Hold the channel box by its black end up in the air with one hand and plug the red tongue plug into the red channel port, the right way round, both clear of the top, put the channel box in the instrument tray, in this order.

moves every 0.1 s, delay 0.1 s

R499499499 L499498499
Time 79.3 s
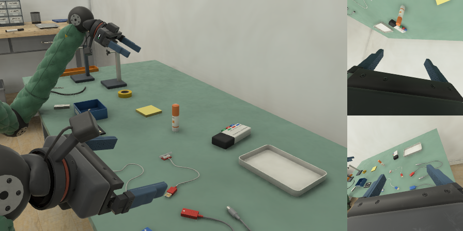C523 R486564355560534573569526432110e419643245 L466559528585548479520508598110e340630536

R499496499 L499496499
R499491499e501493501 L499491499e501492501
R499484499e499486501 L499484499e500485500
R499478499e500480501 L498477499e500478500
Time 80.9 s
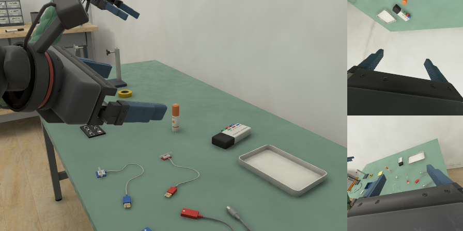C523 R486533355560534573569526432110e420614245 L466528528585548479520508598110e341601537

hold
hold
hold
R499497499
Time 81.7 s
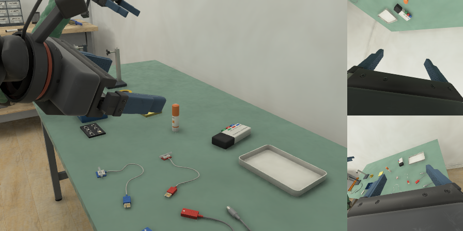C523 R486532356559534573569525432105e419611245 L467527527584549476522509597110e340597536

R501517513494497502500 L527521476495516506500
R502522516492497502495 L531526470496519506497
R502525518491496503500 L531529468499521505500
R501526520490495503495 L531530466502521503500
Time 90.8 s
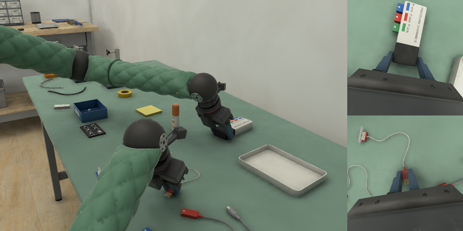C523 R500621417525586543586500450017e437611283 L542621492537586534567501426058e411572536

L499498500500500500490
L499498499500500500490
L499498499500500500490
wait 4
R502491499 L496487498
R508483499 L491476495
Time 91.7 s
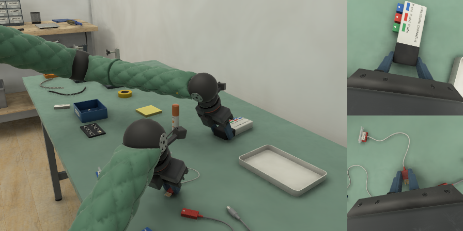C523 R500621417525586544586500450017e437611283 L542621492537586534567501426058e411572536

R520476500500498500500e515487511 L481468487500503499500
R532474502500496500500 L470467479500506500500
R541476504500496500500 L463470474500507500500
R545479505500496500500 L462475471500508500500
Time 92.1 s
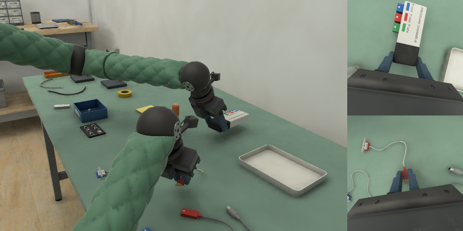C523 R508613417524587544588500452017e443606286 L534610487539587532563500423057e408567540

R547482508500495500500 L460480467500509500500
R546484510500495499500 L461483466500509500500
R547484514501495499500e521475532 L460485462500509500500
R545485516500495499500e519474536 L462486461500510500500
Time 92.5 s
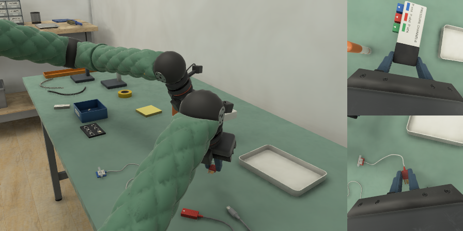C523 R531605422520587546591500460017e455592296 L516601473543586526552500415057e401561545

R542485520500494499500e519472540 L465487458500511500500e500506497
R540483524500493499500 L467488455500512500500
R532485528500493499500 L473490453500514500500
R525484534500492499500 L479489450500515500500
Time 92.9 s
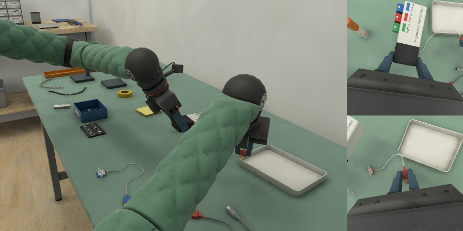C523 R547600430516587547595501467017e461583308 L504597457546587520540500408057e401562545

R512483540500491499500 L489489445500517500500
R496483540500490499500 L502490447500519500500
R476483532500490499500e500491530 L517491451500519500500
R461485520500490500500e496504513 L527493460500518499500
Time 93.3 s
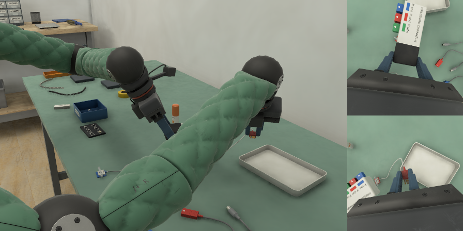C523 R552593448509587549598500482017e465571326 L500593433549587506512501401057e414570535

R461489501501492500500e496512496 L526494472500515499500
R469493486501494500500 L520495484500510499500
R480497480500497501500 L511496493500505499500
R489497483 L504498497
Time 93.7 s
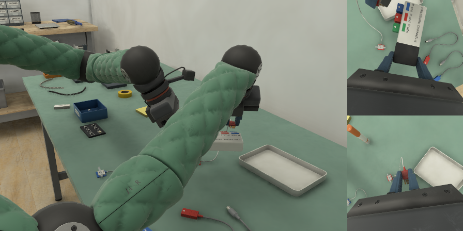C523 R539590448505586550600499492017e464575321 L510591424550587498494501400057e420571530

R495498487 L501498500
R498499492
R499499495
hold
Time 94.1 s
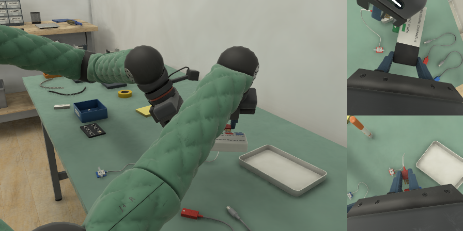C523 R536590443504587550600500493017e463577316 L511591423550587497493501400057e421571530

L499498499
hold
R498498499
R497497498501499500500 L499498499
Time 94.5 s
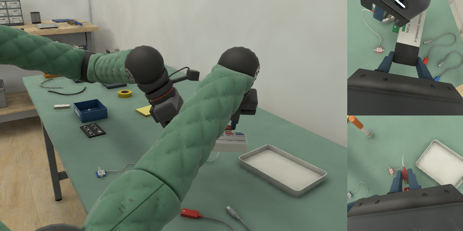C523 R536590442504587550600500493017e463577316 L511591423550587497493501400057e421571530

R497497496
R498497496
R498497497500499500500
R498498498
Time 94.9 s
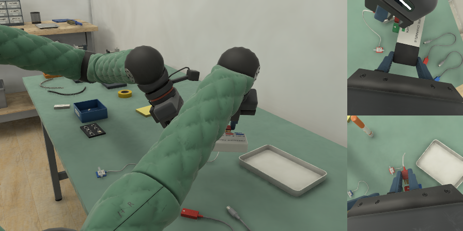C523 R536589442503586550600500494017e463578315 L511591423550587497493501400057e421571530

hold
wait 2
R499498498
R499498497
R499498496
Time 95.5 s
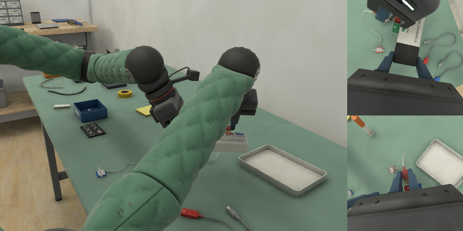C523 R535589441503586550600500494017e463578314 L511591423550587497493501400057e421571530

R499498496500501500500
R499498496
R499498496 L499498500
R499498495
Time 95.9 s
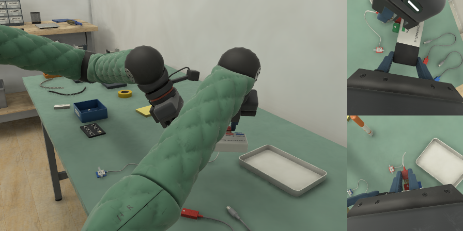C523 R535589440503586550600500493017e463578313 L511591423550587497493501400057e421571530

R498498495 L499498500500499499500
hold
R499498497
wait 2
R499498496
